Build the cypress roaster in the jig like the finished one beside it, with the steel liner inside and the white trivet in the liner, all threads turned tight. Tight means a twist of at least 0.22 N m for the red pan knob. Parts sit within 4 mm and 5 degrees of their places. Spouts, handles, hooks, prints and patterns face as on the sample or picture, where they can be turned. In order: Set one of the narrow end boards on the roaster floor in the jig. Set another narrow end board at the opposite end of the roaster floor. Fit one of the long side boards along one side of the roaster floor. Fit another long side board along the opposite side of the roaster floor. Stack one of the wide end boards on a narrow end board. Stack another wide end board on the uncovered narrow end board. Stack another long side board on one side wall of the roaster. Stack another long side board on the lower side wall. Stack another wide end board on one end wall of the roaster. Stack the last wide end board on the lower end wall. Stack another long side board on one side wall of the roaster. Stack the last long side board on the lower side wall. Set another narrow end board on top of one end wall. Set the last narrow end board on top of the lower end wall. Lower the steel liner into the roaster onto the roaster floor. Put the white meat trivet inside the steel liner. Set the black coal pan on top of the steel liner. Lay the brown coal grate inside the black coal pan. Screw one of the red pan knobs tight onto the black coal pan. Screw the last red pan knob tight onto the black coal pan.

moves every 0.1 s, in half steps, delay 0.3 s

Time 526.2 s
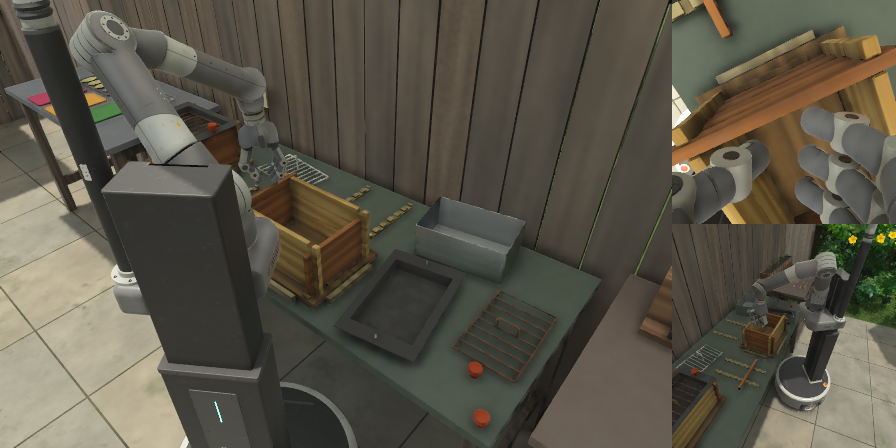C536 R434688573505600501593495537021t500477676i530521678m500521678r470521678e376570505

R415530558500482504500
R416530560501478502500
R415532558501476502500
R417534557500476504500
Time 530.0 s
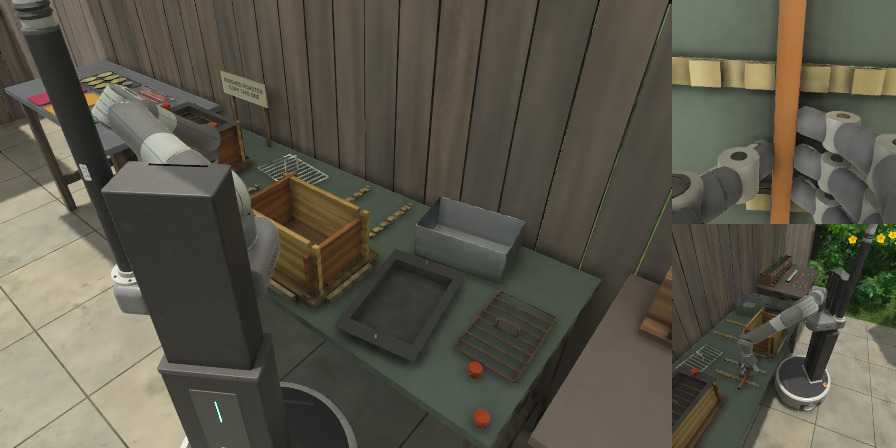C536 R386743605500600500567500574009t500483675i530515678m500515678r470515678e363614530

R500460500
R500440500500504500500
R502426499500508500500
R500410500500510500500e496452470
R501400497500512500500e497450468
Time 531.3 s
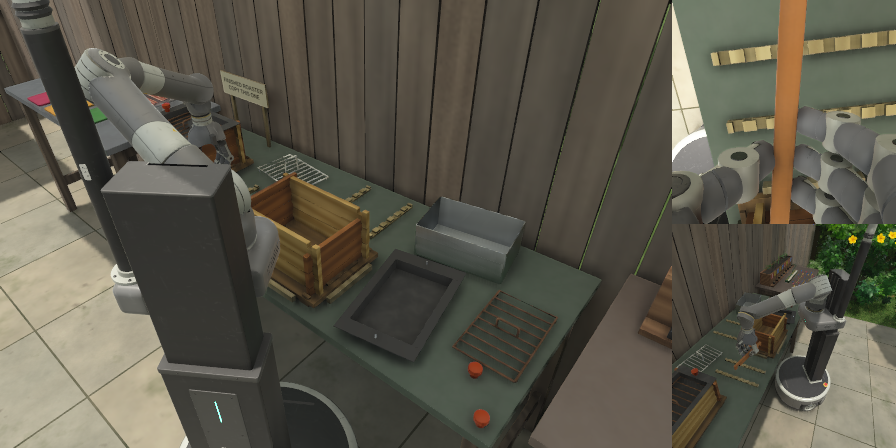C536 R391696601500600501581499559009t500483675i530515678m500515678r470515678e366585513

R568478448499536498500
R573488445499536498500e502486481
R578496441497534499500e502490486
R579500438497532499500
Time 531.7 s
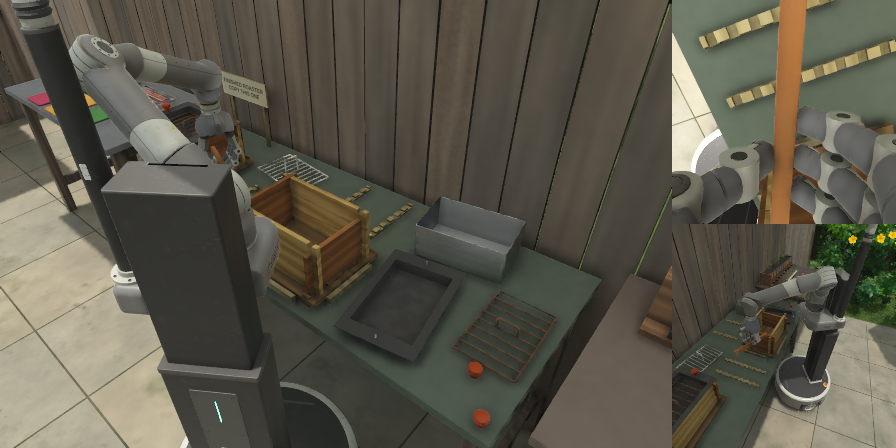C536 R404687591501600501593499537009t500483675i530515678m500515678r470515678e368578506

R580500437499532498500
R583500438499534498500
R580502437499534498500
R581502439499532498500
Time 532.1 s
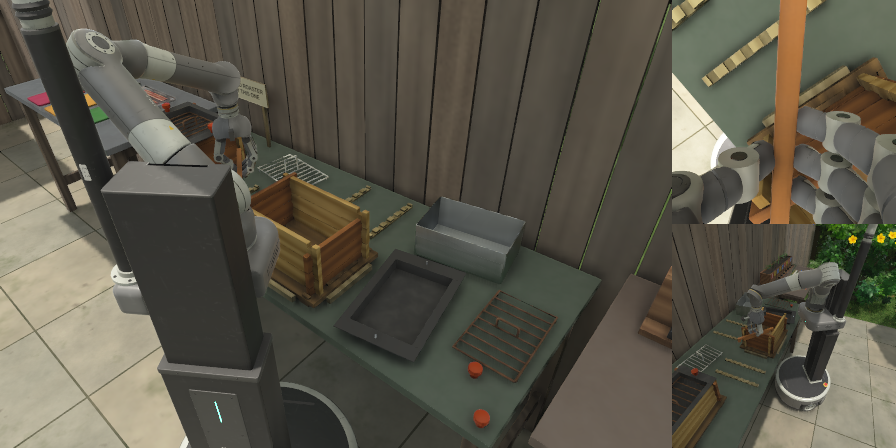C536 R421686578501600500599499512009t500483675i530515678m500515678r470515678e370575503

R582502436499530498500e512498514
R582502436499528498500
R581502439499526498500
R581500439497524499500
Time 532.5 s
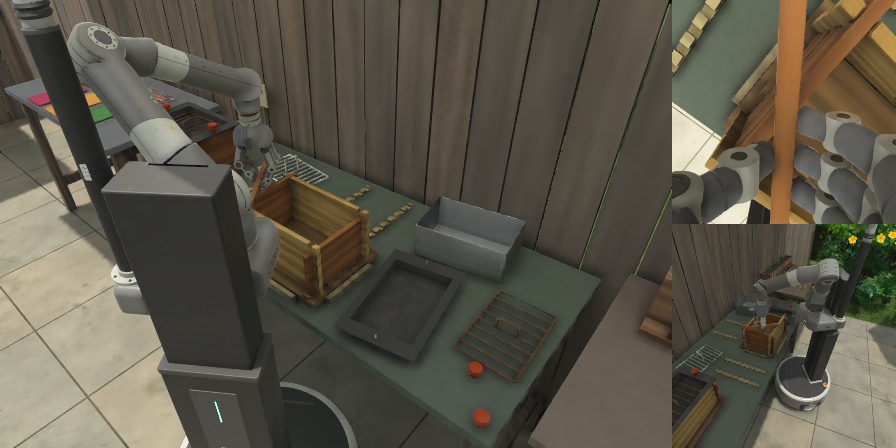C536 R439686564501600500599499487009t500483675i530515678m500515678r470515678e373573505

R582500436497524499500
R580502437499524498500
R580502437498522496500
R581502439498518496500
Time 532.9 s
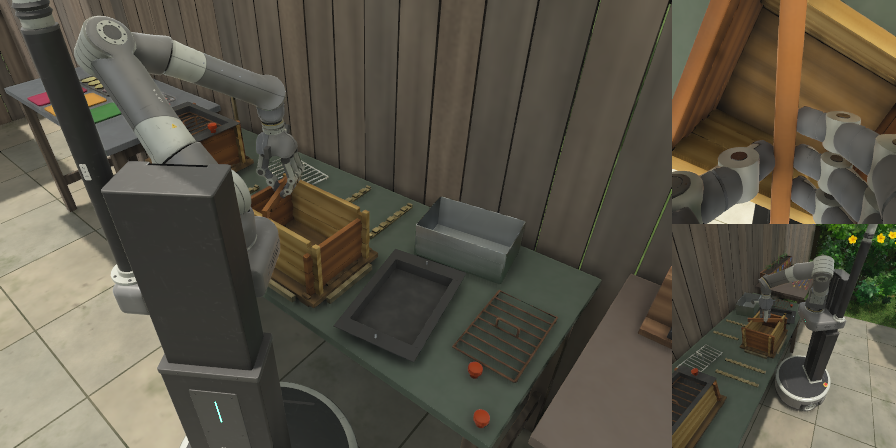C536 R457687550501600499595498468009t500483675i530515678m500515678r470515678e380571510

R581504439499518498500
R581506439499520498500
R578512441499524498500
R568516448499526498500
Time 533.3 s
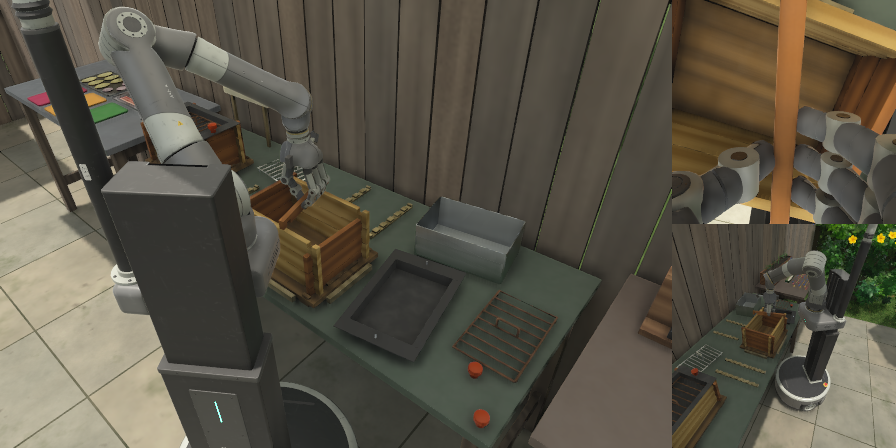C536 R475687536502600499588497453009t500483675i530515678m500515678r470515678e392568518

R545518464499522498500
R524518481499516498500
R510512493499510498500
hold
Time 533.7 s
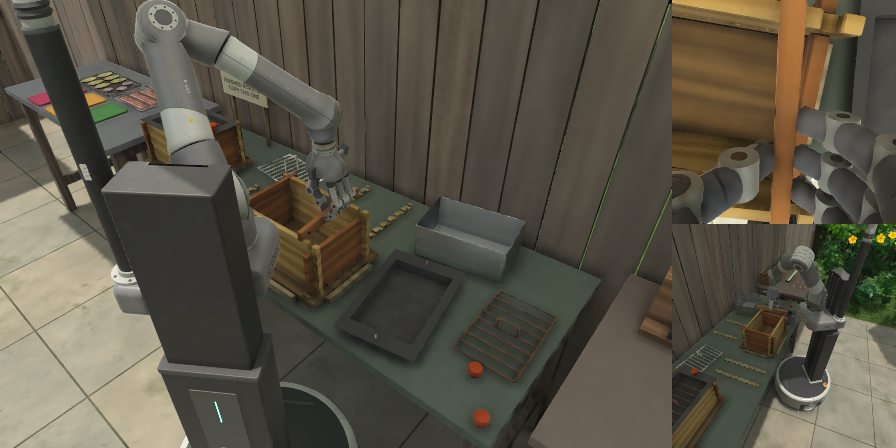C536 R491691524502600498577497436009t500483675i530515678m500515678r470515678e406569526

hold
hold
hold
R498504501499500498500
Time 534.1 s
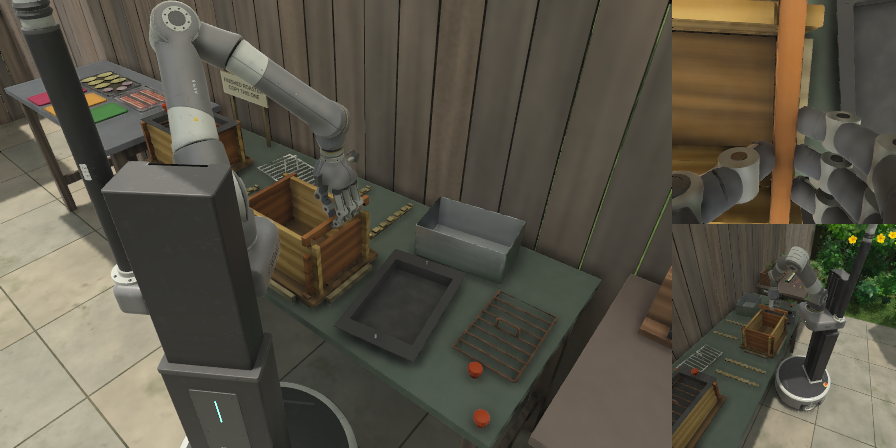C536 R493693523502600498574497433009t500483675i530515678m500515678r470515678e408570528

R498508501497498499500
R498510501497498499500t500526488
R500510500
R499510498
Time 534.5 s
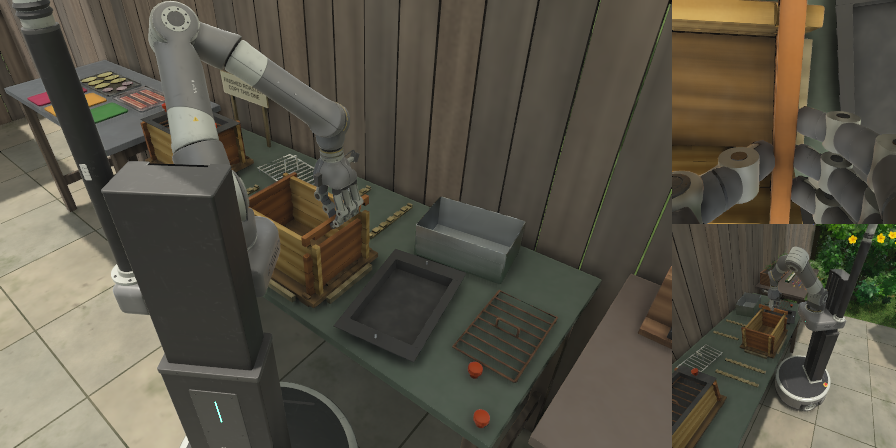C536 R492693523503600497574496433009t500483675i530515678m500515678r470515678e407571529

R500510500
R502508499
R502508499
R500510500
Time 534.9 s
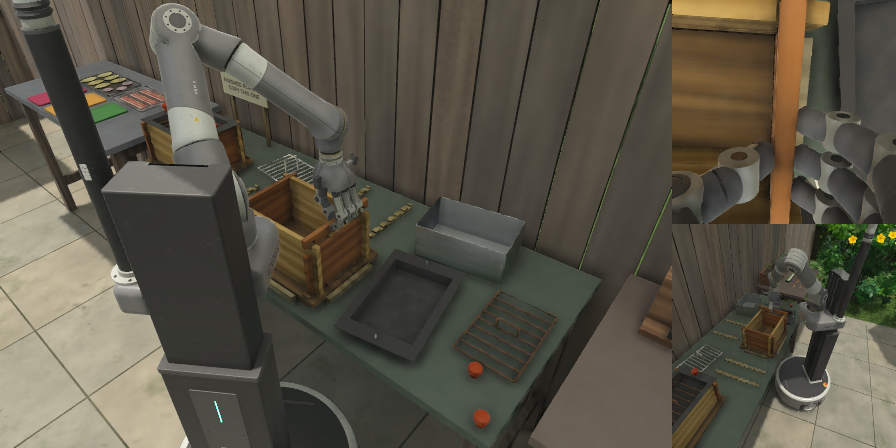C536 R492696523503600496575495434009t500483675i530515678m500515678r470515678e408572530

R498510501
R500508500
R500508500
R500510500
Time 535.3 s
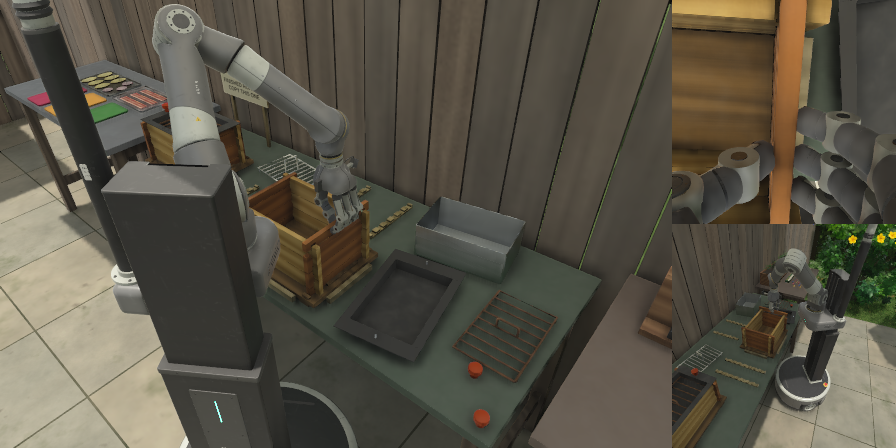C536 R492698523503600496575495434009t500483675i530515678m500515678r470515678e409573531

R500510500
R500508500
R500508500
R500508500
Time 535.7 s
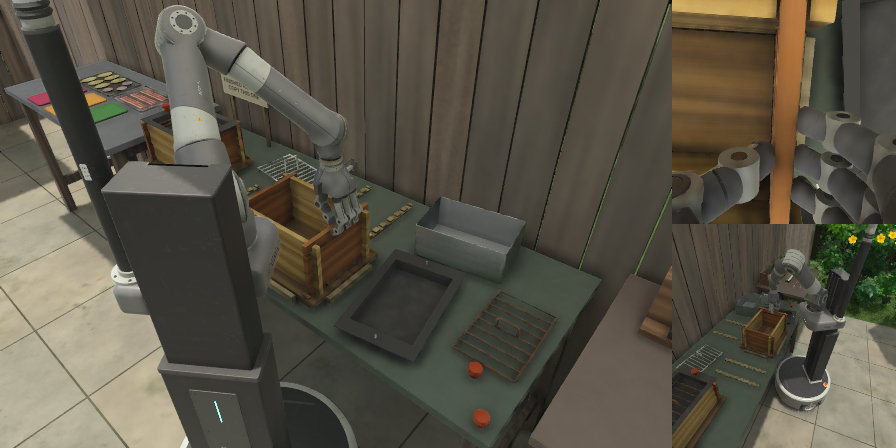C536 R492700523503600496575495434009t500483675i530515678m500515678r470515678e410574532

Re496508506
hold
hold
hold
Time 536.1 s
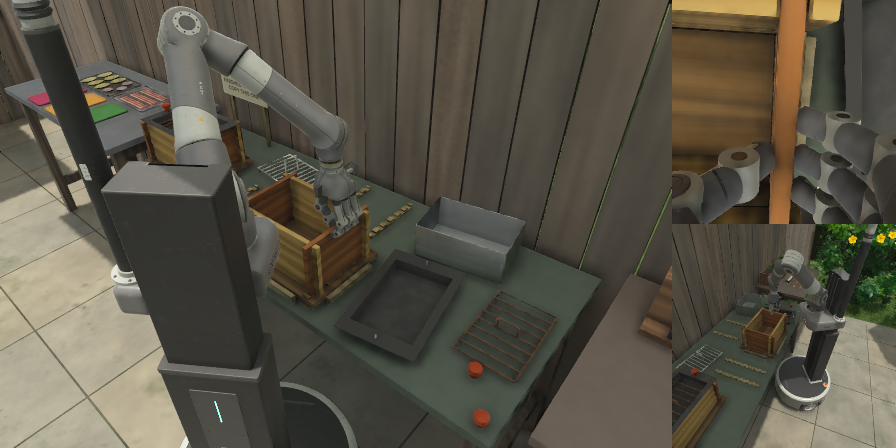C536 R492702523504600496575495434009t500483675i530515678m500515678r470515678e410575534

Rt500515494i500491497m500491497r500490496
Rt500501500i500499500m500499500r500499500
Rt500499500i500501500m500501500r500501500
Rt500498500i500503500m500503500r500503500
Rt500497500i500504500m500504500r500504500
Rt500497500
Ri500503500r500503500
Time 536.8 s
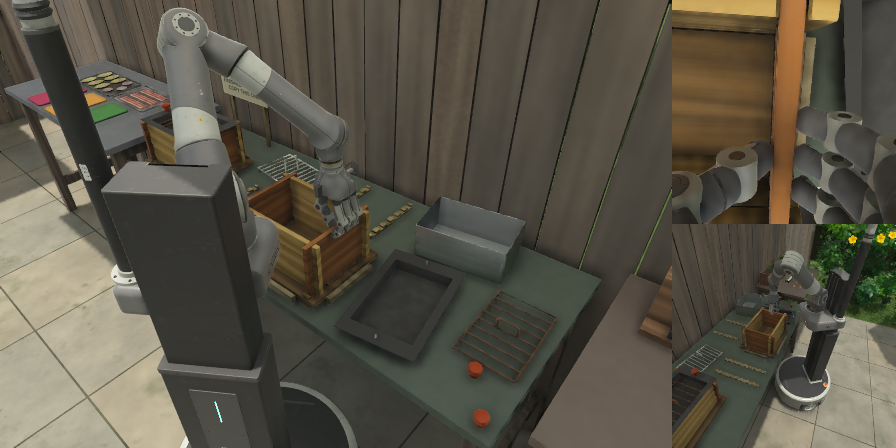C536 R492701523504600496575495434014t500480676i530517678m500517678r470517679e410575534

Rm500502500
Rt500499500
Rt500499500
hold
hold
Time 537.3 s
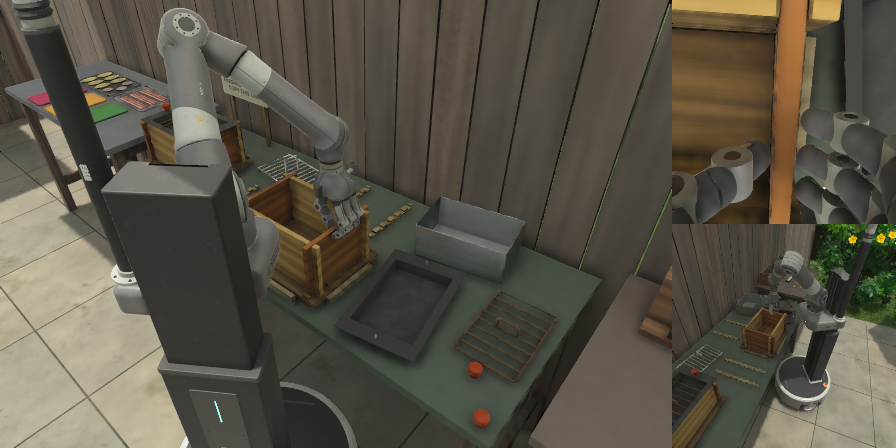C536 R492702523504600496575495434021t500477676i530521678m500521678r470521679e410575534

R500482500t500493500i500506500m500506500r500507500
R502462499500498500500t500485500i500515500m500515500r500515500
R513448503500488500500t500478500i500522500m500522500r500521500
R528446506500476500500t500474500i500524500m500524500r500524500
R559462515501460502500t500472499i500527499m500527499r500527499
R586482524499450503500t500472499i500526499m500526499r500527499
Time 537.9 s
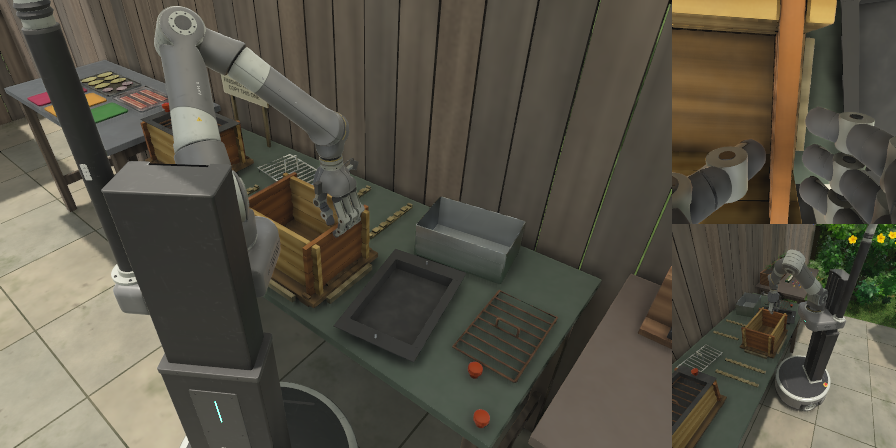C536 R493696523504600497576495435040t500468676i530531679m500531679r470531679e408571529

R598498527499454503500
R598508527500462500500t500489500m500509500
R598514525502462499500i500503500e594520522
R598518527502458499500r500501500
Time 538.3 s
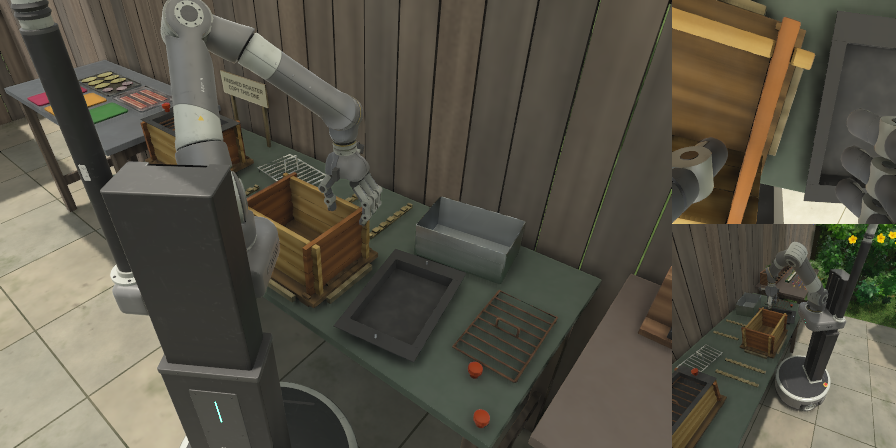C536 R510689527503600498594496465108t500434676i530565678m500565678r470566678e425567528

R599520528503456501500
R598520527503456501500
R600520526502456499500
R598520527502456499500
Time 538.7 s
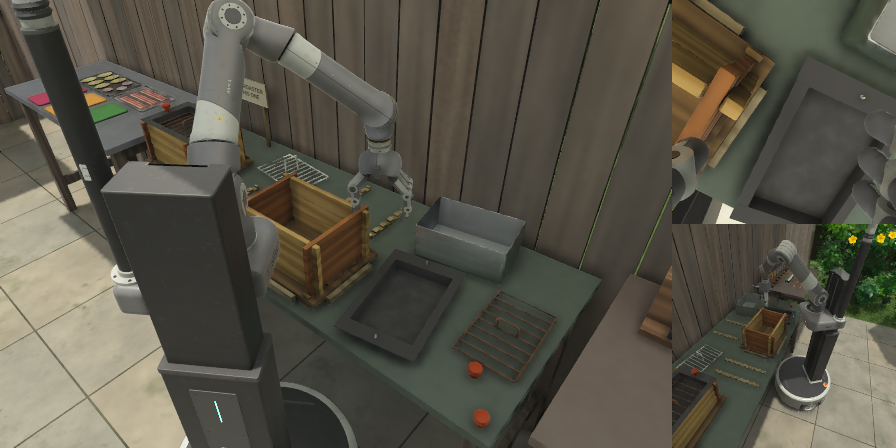C536 R529692533503600499600497492115t500430676i530568678m500568678r470568678e446572532

R598522527500456500500e585548504
R598522527500456500500e584554502
R599522528502456499500e585556495
R599522528502458499500
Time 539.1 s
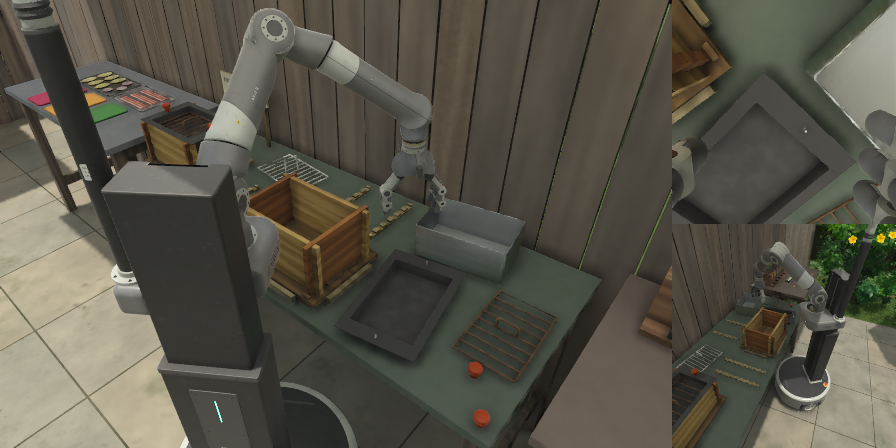C536 R554697539501600499595499530116t500429676i530568678m500568678r470569678e466581533

R598526527502460499500
R597532527502460499500
R589542525500456500500
R579550523500452500500
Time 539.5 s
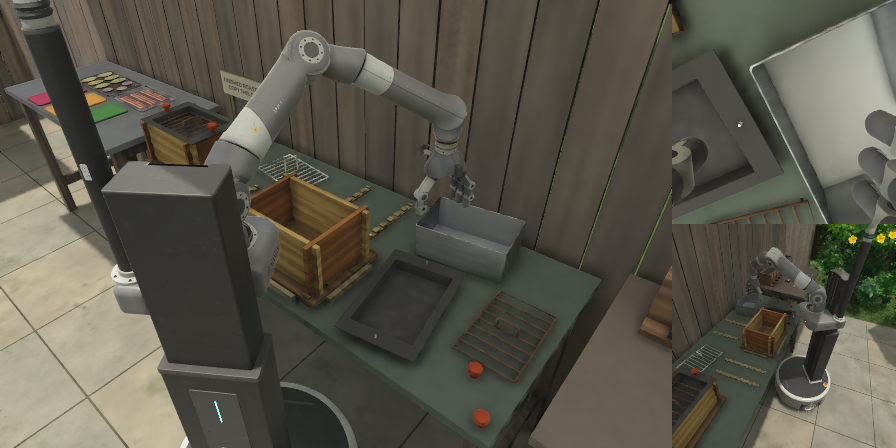C536 R573701544501600500583500556116t500429676i530568678m500568678r470569678e486594530

R553552516502464499500
R527548509502478499500
R507530505
R500512504502498499500
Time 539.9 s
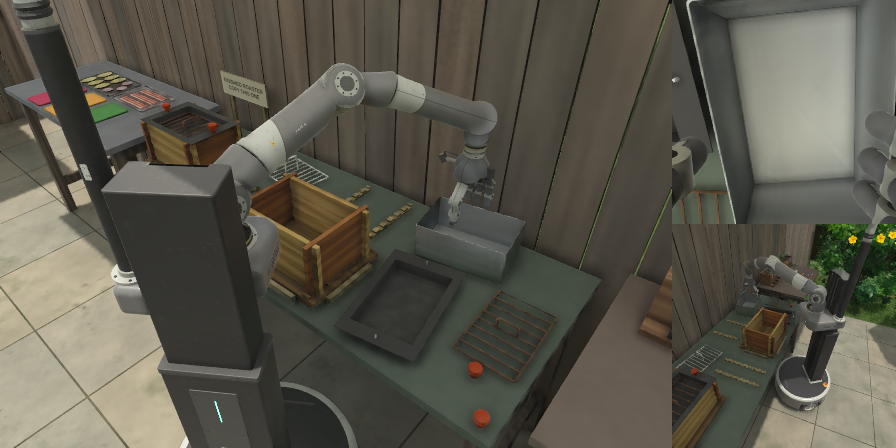C536 R593711549500600499558501581116t500429676i530568678m500568678r470569678e502612524

hold
hold
R498518501
R498538501
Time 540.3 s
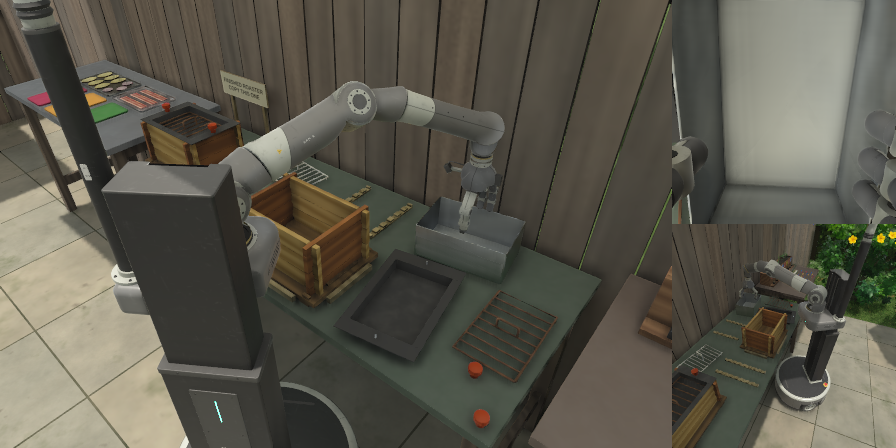C536 R594715550500600500554500584116t500429676i530568678m500568678r470569678e504616524

R499548498
R502548499
R500546500
R498540501
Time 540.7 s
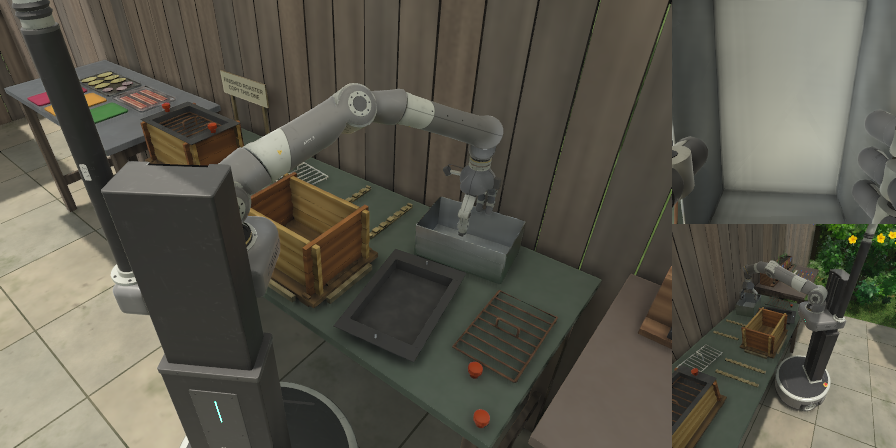C536 R594722550500600500555500584116t500429676i530568678m500568678r470569678e505619524

R500522500
hold
hold
R499500498
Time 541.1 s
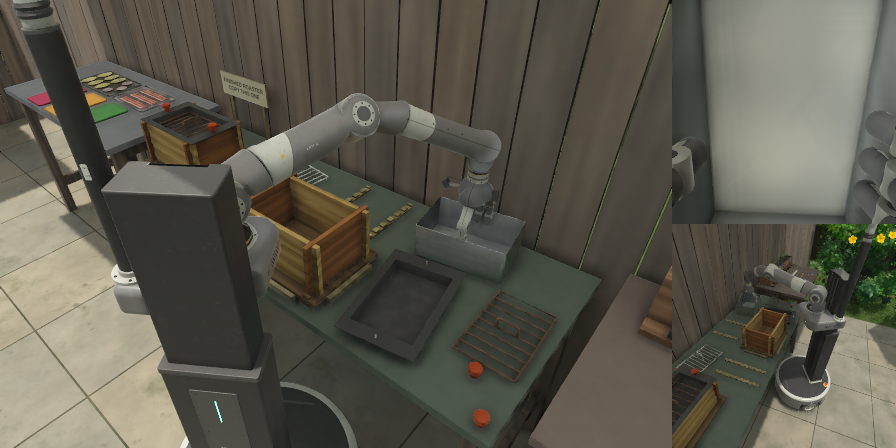C536 R594730550500600500554500584116t500429676i530568678m500568678r470569678e506624524

Rt500494500i500507500m500507500r500507500
hold
Rt500494500i500506500m500507500r500507500
Rt500495500i500506500m500507500r500506500
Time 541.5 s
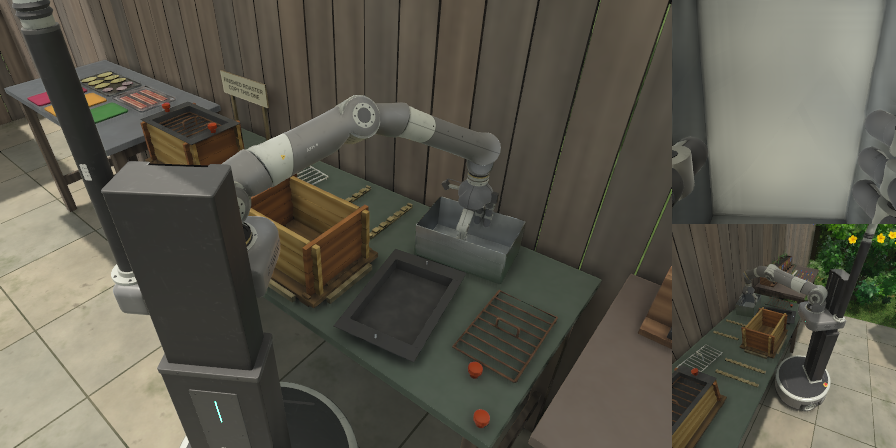C536 R594730550500600500554500584119t500428676i530570678m500570678r470570678e506624524

Rt500495500i500506499m500508499r500507499
Ri500508499m500510498r500509498
Rt500492499i500509498m500513496r500512497
R500500500t500488497i500510497m500515495r500513496
